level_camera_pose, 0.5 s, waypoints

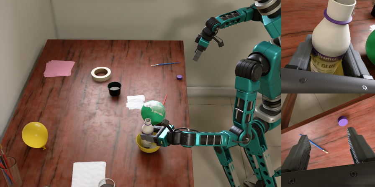R 289 1180 1797, -33 94 6, -27 -3 -96, 66. L 7 1230 1243, -81 30 50, 53 0 85, 51. Camera 2075, -1 63 78, 100 2 0
R572795699467594506473497404066 L502807561419530550553500585051

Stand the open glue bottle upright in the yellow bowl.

R572795699467594507473497404066 L502812561419531550552500585028
